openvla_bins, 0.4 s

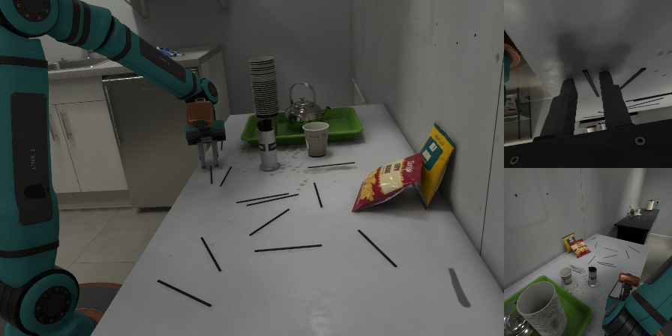R -118 -14 1157, 16 91 -38, 99 -14 6, 24. Camera 431, -11 -92 -38

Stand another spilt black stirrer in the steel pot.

129 129 128 128 128 128 4
